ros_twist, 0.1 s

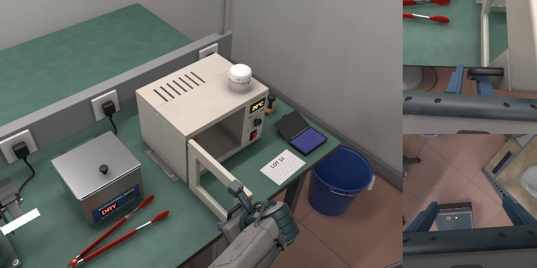R 725 -239 979, 0 0 -100, 0 -100 0, 110. L 379 567 855, 45 41 -79, 67 -74 0, 21. Camera -107 588 1652, 69 6 -72, 10 -100 1

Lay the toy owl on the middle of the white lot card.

right_twist: {linear: {x: 0.000, y: 0.000, z: 0.000}, angular: {x: 0.00, y: 0.00, z: 0.00}}
right_gripper: {position: 0.110}
left_twist: {linear: {x: -0.043, y: -0.035, z: 0.001}, angular: {x: 0.00, y: 0.00, z: 0.00}}
left_gripper: {position: 0.021}
